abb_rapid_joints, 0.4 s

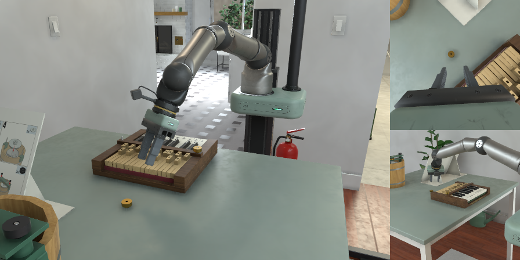R joints 14 68 23 44 -42 49 -129, 842 -126 113, 41 -23 -88, -61 -79 -7, 41. Torso joints 492. Base. Camera 1494 266 464, -87 -34 -34, -37 93 0
MoveAbsJ [14.0,68.1,22.7,43.6,-41.5,48.6,-129.4], vmax, fine, tool0;
g_MoveTo 41.1;
Set_torso [492.2];
Set_base [0.0,0.0,0.0];

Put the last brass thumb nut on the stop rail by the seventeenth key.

MoveAbsJ [12.8,79.2,23.2,28.2,-45.1,39.3,-143.1], vmax, fine, tool0;
